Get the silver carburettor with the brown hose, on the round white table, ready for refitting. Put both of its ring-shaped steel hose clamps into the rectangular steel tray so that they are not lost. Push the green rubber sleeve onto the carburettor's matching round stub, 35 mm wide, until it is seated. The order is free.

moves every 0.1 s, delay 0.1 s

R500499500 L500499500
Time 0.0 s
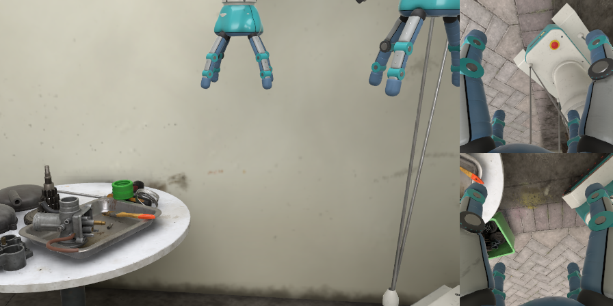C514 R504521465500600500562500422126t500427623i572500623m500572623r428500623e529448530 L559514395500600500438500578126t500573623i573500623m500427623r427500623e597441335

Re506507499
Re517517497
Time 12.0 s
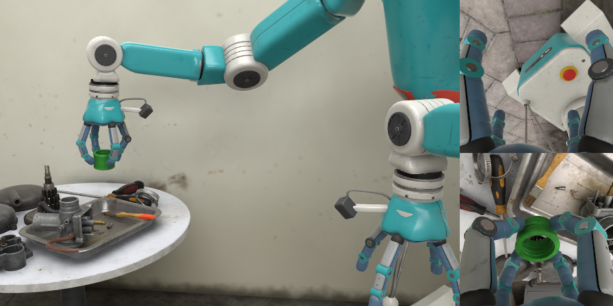C514 R433564490492600501422494437041t500473623i528500622m500528623r473500622e507516510 L559581395500600501438499578126t500573623i573500623m500427623r427500623e587513329

R488495453500500508500
R488495454499500508500
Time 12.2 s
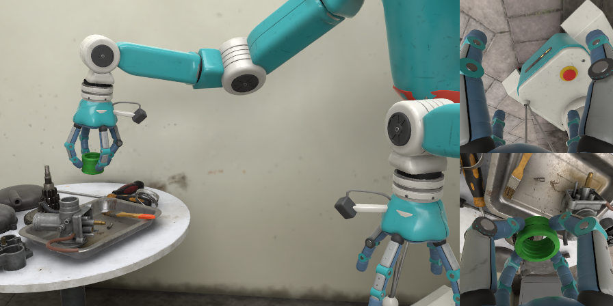C514 R430563479485599502423490437041t500473623i528500622m500527623r473500622e506518506 L559581395500600501438499578126t500573623i573500623m500427623r427500623e587513329

R489496458500500508500
R492496468500499506500
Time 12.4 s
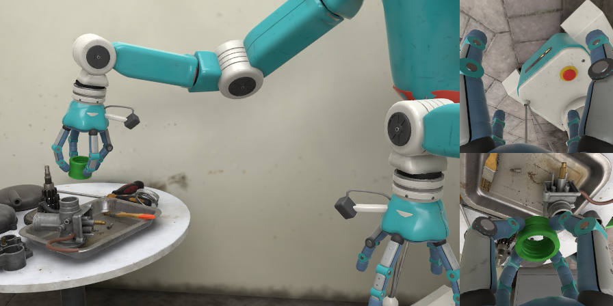C514 R428563469480598501423485437041t500474623i528500622m500527623r473500622e504519501 L559581395500600501438499578126t500573623i573500623m500427623r427500623e587513329

R495497479500499504500
R498498490
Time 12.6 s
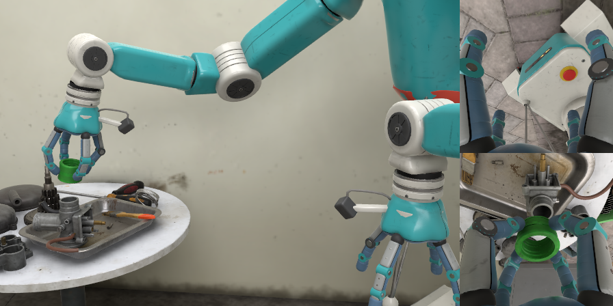C514 R426562463476597501425482437041t500474623i528500622m500527623r473500622e502520497 L559581395500600501438499578126t500573623i573500623m500427623r427500623e587513329

hold
hold
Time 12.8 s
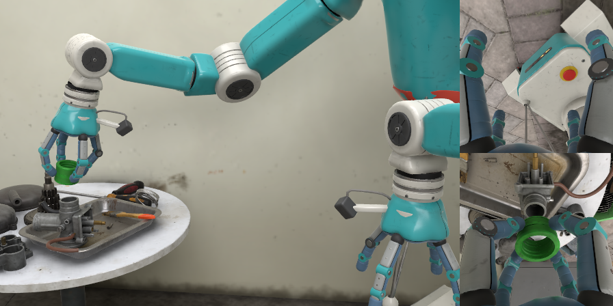C514 R426562461475597502425482437041t500474623i528500622m500527623r473500622e502520495 L559581395500600501438499578126t500573623i573500623m500427623r427500623e587513329

R501508501
R502517502
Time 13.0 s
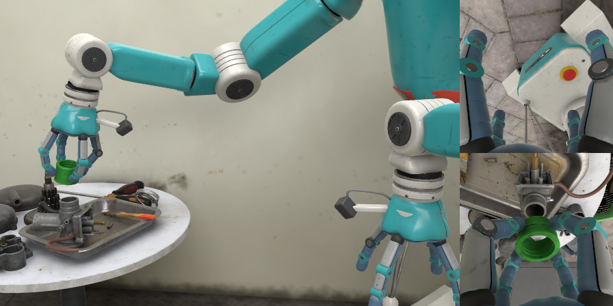C514 R425563461475597501425482437041t500474623i528500622m500527623r473500622e502520495 L559581395500600501438499578126t500573623i573500623m500427623r427500623e587513329

R502519502
R501515501
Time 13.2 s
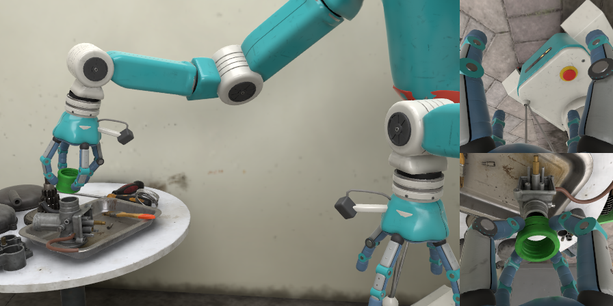C514 R426567462475597501425482437040t500474623i528500622m500527623r473500622e503521495 L559581395500600501438499578126t500573623i573500623m500427623r427500623e587513329

R500510501
R498505501
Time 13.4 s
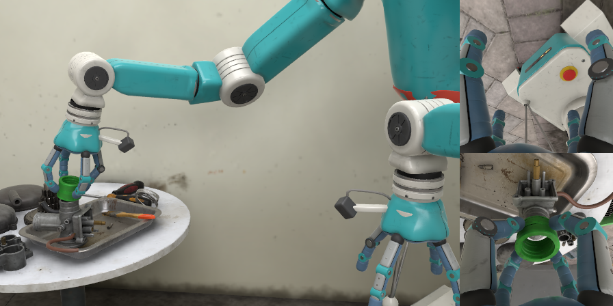C514 R426571462475597501425482437041t500473623i528500622m500528623r473500622e503522494 L559581395500600501438499578126t500573623i573500623m500427623r427500623e587513329

R497501500500500499500
R497499500499500497500
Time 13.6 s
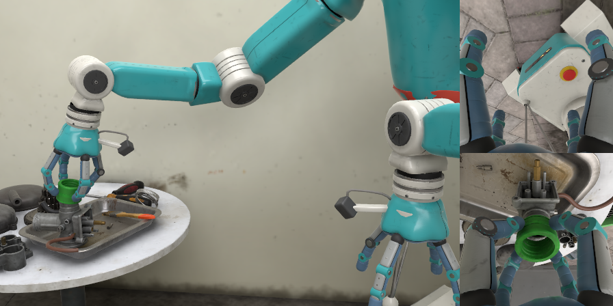C514 R426572462476597501425482437041t500473623i528500622m500528623r473500622e503522494 L559581395500600501438499578126t500573623i573500623m500427623r427500623e587513329

R497499501499500494500
R497499501499501491500
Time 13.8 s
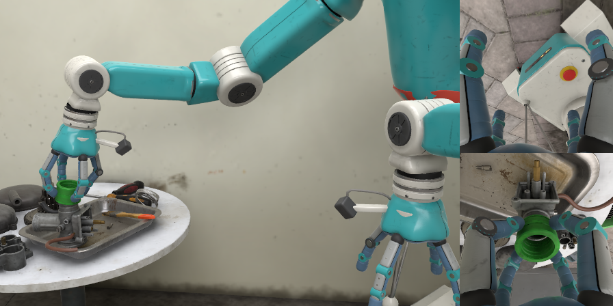C514 R425572462479598501424484437042t500473623i528500623m500528623r473500622e502522493 L559581395500600501438499578126t500573623i573500623m500427623r427500623e587513329

R497500501499500490500
R498500501499500490500
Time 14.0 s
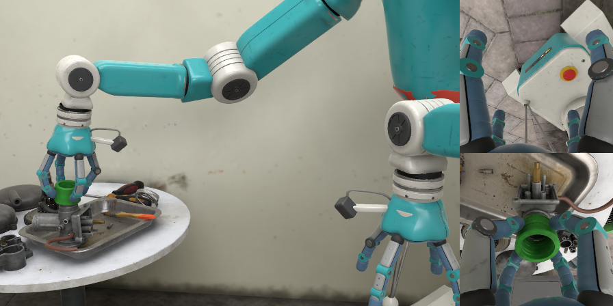C514 R424572462486599500423489437042t500473623i528500623m500528623r473500622e500520490 L559581395500600501438499578126t500573623i573500623m500427623r427500623e587513329

R499501501499500493500
R499502500500500496500i493499498m501493498r505499499
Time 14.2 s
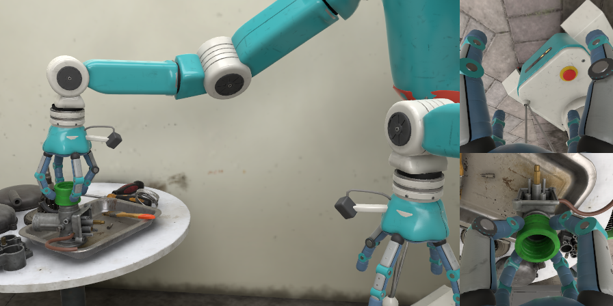C514 R424573462493600499422494437042t500473623i528500623m500528623r473500622e497517487 L559581395500600501438499578126t500573623i573500623m500427623r427500623e587513329

hold
hold
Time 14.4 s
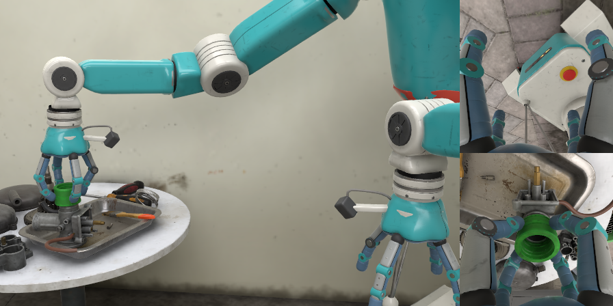C514 R424573462496600499422496437042t500473623i528500622m500528623r472500622e495516485 L559581395500600501438499578126t500573623i573500623m500427623r427500623e587513329

hold
R500504501t500510496i487499495m501486495r512499496
R500509501t500516493i478499490m501478490r520499491
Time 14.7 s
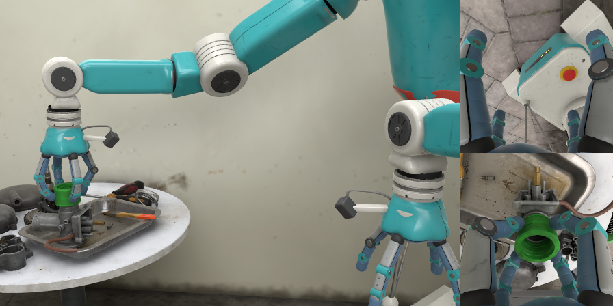C514 R424573462496600499422496437042t500473623i528500622m500528623r472500622e495515485 L559581395500600501438499578126t500573623i573500623m500427623r427500623e587513329

R501512501t500517493i476499490m501475489r523499490 L500499500499500500500
R500511500t500517493i476499490m501475489r522499490
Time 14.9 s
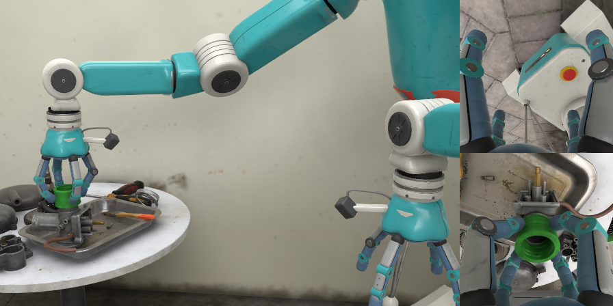C514 R424575462496600499422497437041t500473622i528500622m500528622r473500622e495516484 L559581395500600501438499578126t500573623i573500623m500427623r427500623e587513329

R500512500i476499490m501476489r522499491
R500511500i476499490r522499491
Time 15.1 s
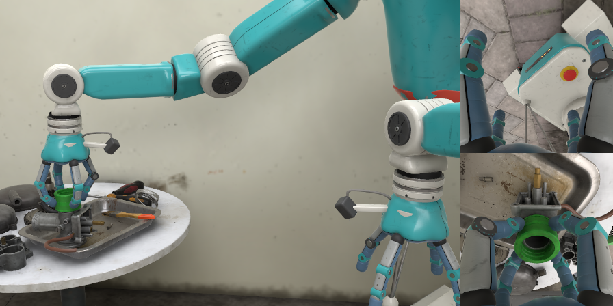C514 R424577462496600499422496437040t500473622i527500622m500527622r474500622e495516484 L559581395500600500438500578126t500573623i573500623m500427623r427500623e587513329

Ri476499490m501476490r522499491
R501510501r523500490
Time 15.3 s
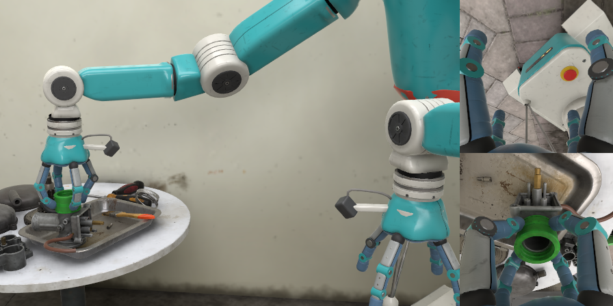C514 R424577462495600499422496437040t500473622i527500622m500527622r474500622e495516483 L559581395500600500438500578126t500573623i573500623m500427623r427500623e587513329

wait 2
R501505500
R501501500
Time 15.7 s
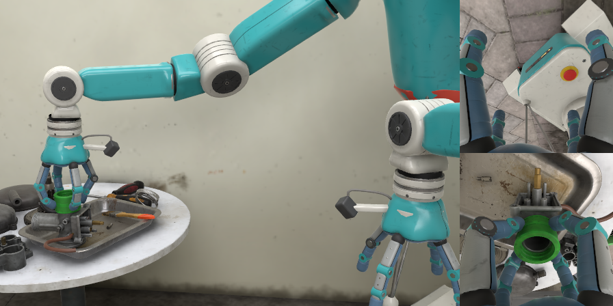C514 R424577462495600499422496437040t500473622i527500622m500527622r474500622e495516483 L559581395500600500438500578126t500573623i573500623m500427623r427500623e587513329

R501498501
R501495501
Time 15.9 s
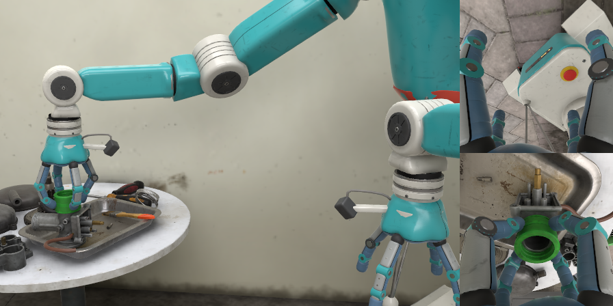C514 R424577462496600500422497437040t500473622i527500622m500527622r474500622e495516483 L559581395500600500438500578126t500573623i573500623m500427623r427500623e587513329

R501495500
hold
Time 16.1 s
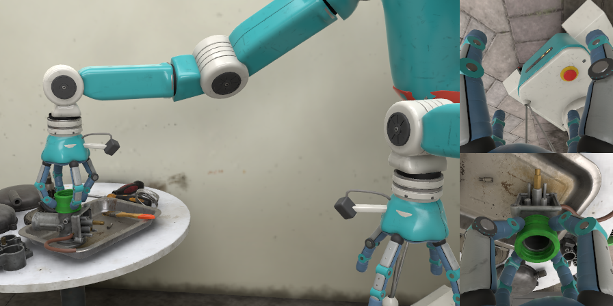C514 R424577462496600500422497437040t500474622i527500622m500527622r474500622e495516484 L559581395500600500438500578126t500573623i573500623m500427623r427500623e587513329

R500496500
hold
R500497500
R500500500
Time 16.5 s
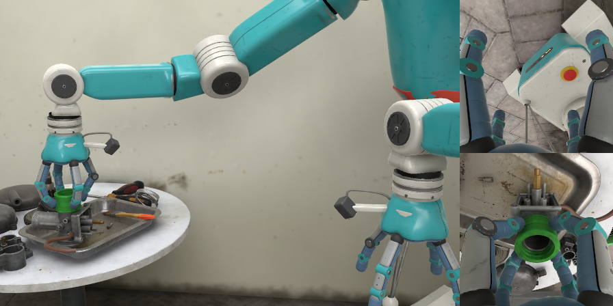C514 R424576462496600500422496437040t500474622i527500622m500527622r474500622e495516484 L559581395500600500438500578126t500573623i573500623m500427623r427500623e587513329

R500502500t500513495i482500493m500481492r518500493
R501501500t500504499i494500498m500493498r506500498
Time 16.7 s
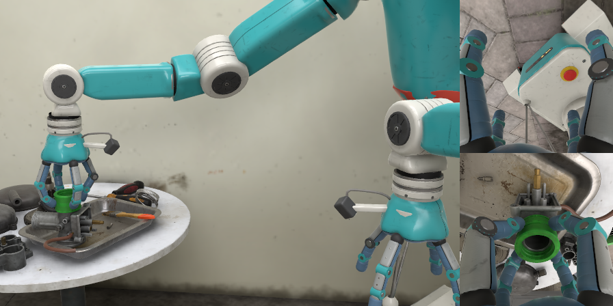C514 R424577462496600500422496437040t500474622i527500622m500527622r473500622e495516484 L559581395500600500438500578126t500573623i573500623m500427623r427500623e587513329

Rt500499500i501500500m500501500r499500500
Rt500498500i502500500m500502500r498500500
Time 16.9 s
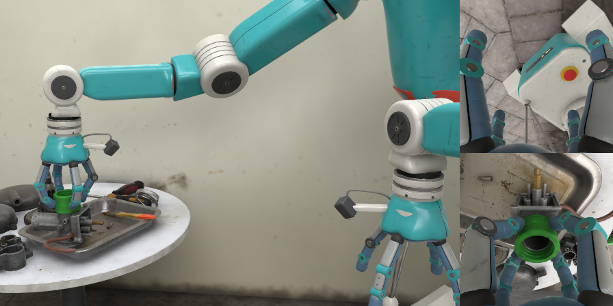C514 R424577462495600500422496437042t500473623i528500622m500528623r473500622e495516484 L559581395500600500438500578126t500573623i573500623m500427623r427500623e587513329

Rt500497500i503500500m500503500r497500500
R501501500t500496500i504500500m500504500r497500500
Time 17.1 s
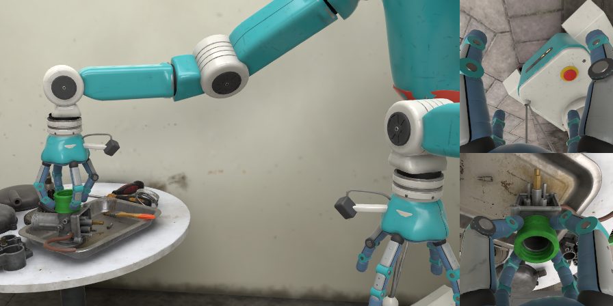C514 R424577462495600500422496437045t500471623i529500622m500529623r471500623e495516484 L559581395500600500438500578126t500573623i573500623m500427623r427500623e587513329

Rt500492500i507500500m500508500r492500500
Ri507500500r492500500
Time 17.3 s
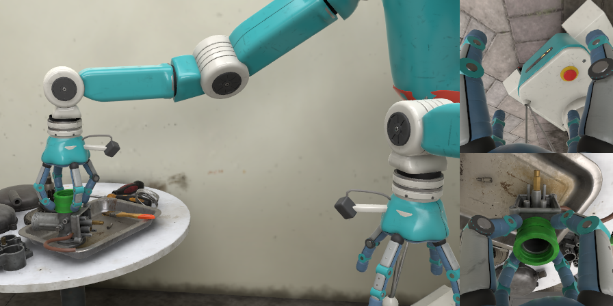C514 R424578462496600500422496437049t500469623i531500622m500531623r469500623e495516484 L559581395500600500438500578126t500573623i573500623m500427623r427500623e587513329

R500498500t500495500i505500500r494500500
Ri503500501
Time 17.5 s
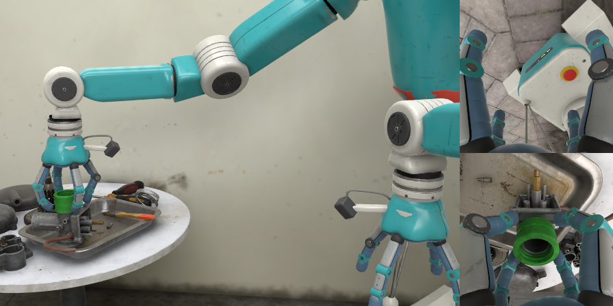C514 R424578462496600500422496437059t500464623i535500622m500536623r464500623e495516484 L559581395500600500438500578126t500573623i573500623m500427623r427500623e587513329

hold
hold
R501487500
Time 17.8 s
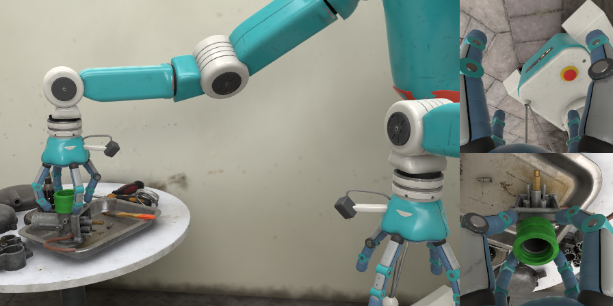C514 R424577462496600500422496437061t500463623i537500623m500538623r462500623e495516484 L559581395500600500438500578126t500573623i573500623m500427623r427500623e587513329

R502476502499501500500t500504500i496500500m500496500r503500500
R507474513498504499500t500511500i488500500m500489500r511500500
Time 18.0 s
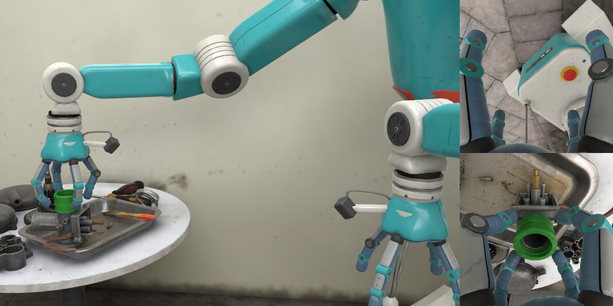C514 R424574462495600499422496437061t500463623i537500623m500538623r462500623e495516484 L559581395500600500438500578126t500573623i573500623m500427623r427500623e587513329

R514479526497509498500t500511500i488500500m500489500
R519486536495513497500t500511500i488500500m500489500r511500500
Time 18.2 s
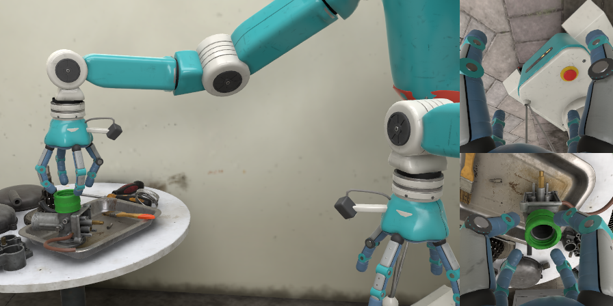C514 R426569466496600498419496441050t500469623i532500623m500532623r467500623e496516488 L559581395500600500438500578126t500573623i573500623m500427623r427500623e587513329

R523493542493515497500t500504500i494500500m500490500r511500500
R523498543493516497500t500504500i494500499m500496500r504500500
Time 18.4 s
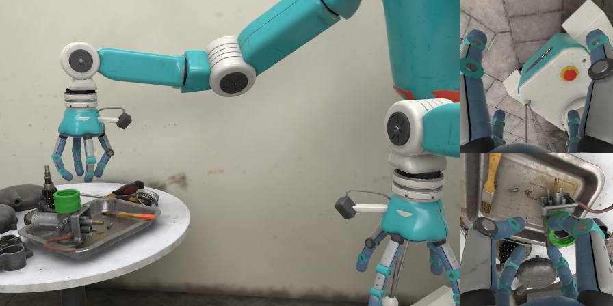C514 R431567474498600494413495450038t500475623i525500623m500527623r473500623e500517496 L559581395500600500438500578126t500573623i573500623m500427623r427500623e587513329

R522500542493516496500t500504500i496500500m500496500r504500500
R521501538493516496500t500502499i496500498m500498499r502500499
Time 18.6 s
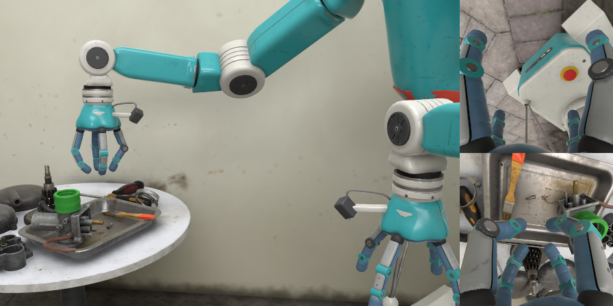C514 R436567484499599488408495462033t500477623i523500623m500523623r477500623e505519504 L559581395500600500438500578126t500573623i573500623m500427623r427500623e587513329

R520502537494516497500t500507497i488500496m500489496r511500496
R520503537494516497500t500502499i496500499m500497499r503500499
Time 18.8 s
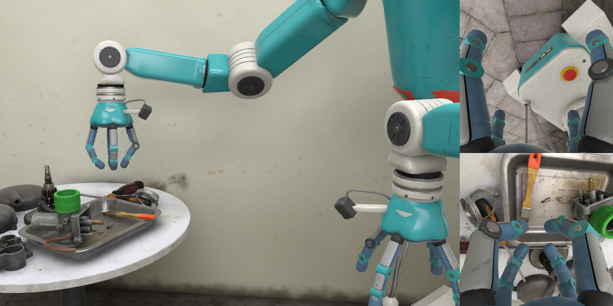C514 R440567492500599483404496474030t500479622i521500622m500522623r478500622e510520509 L559581395500600500438500578126t500573623i573500623m500427623r427500623e587513329

R520504537493516496500t500508498i489500496m500489496r511500496e521506514
R519504535493515496500t500498502i505500502m500503502r497500502
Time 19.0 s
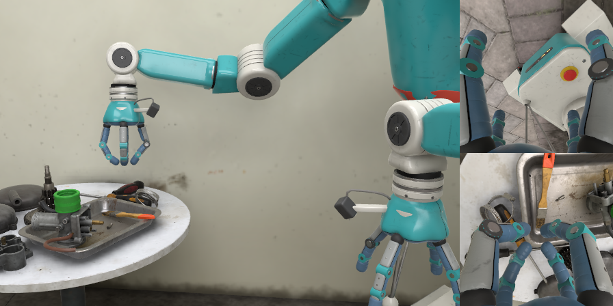C514 R444568500500598478401497486022t500482621i515500621m500517621r483500621e515521514 L559581395500600500438500578126t500573623i573500623m500427623r427500623e587513329

R517503532494514497500t500502500i497500499m500496499r504500499
R514502526496511498500t500496502i507500503m500506503r494500503
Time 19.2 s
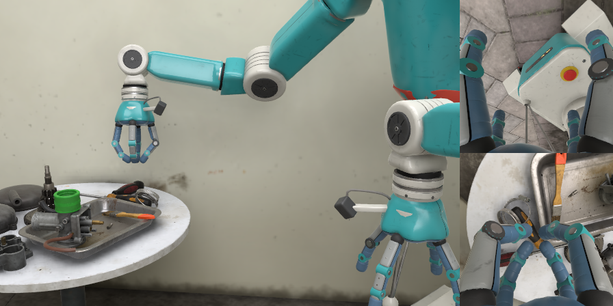C514 R448569508500596473400500498019t500483622i514500621m500515621r485500621e519522516 L559581395500600500438500578126t500573623i573500623m500427623r427500623e587513329

R510501517497508498500i505500502
R504500508499504499500
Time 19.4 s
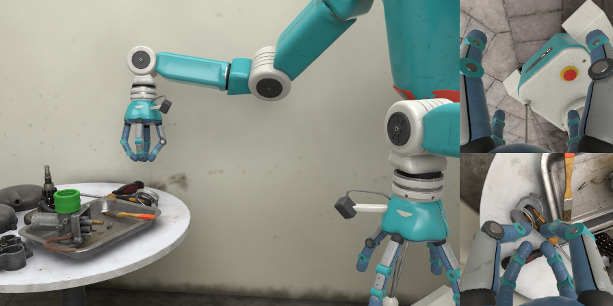C514 R451570512499595470400501505021t500482622i516500622m500516622r483500622e523523519 L559581395500600500438500578126t500573623i573500623m500427623r427500623e587513329

hold
R500499500
